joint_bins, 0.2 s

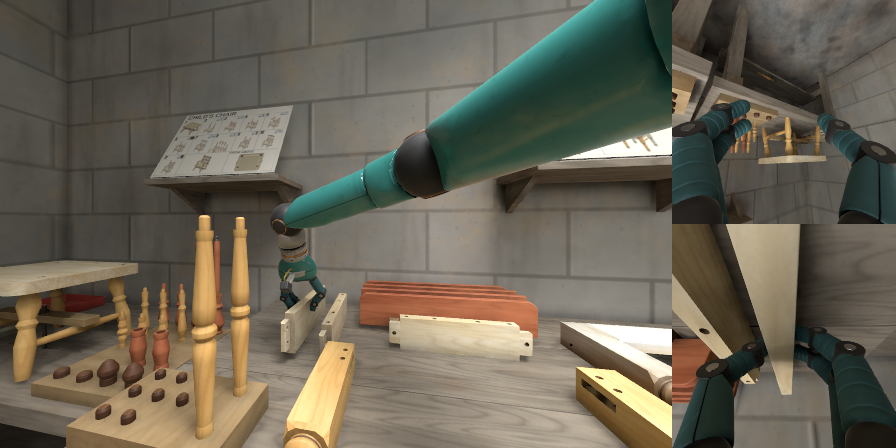R joints 108 48 -90 52 74 -69 -13, 736 -306 755, 30 -31 -90, 66 75 -4, 16, tips 0 -19 145, 12 14 146, -12 14 146. L joints 57 67 -34 132 34 -84 -29, 534 237 799, 65 1 -76, 7 100 7, 72, tips 0 45 145, 12 -43 147, -12 -44 146. Torso joints 365. Base. Head -32 0. Camera 170 -47 959, 85 -53 0, -53 -85 0

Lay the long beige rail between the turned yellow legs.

137 133 122 133 135 124 128 1 128 128 128 128 128 128 128 128 128 128 128 128 128 128 128 128 147 128 128 128 128 128 128 128 128 128 128 128 128 128 128 128
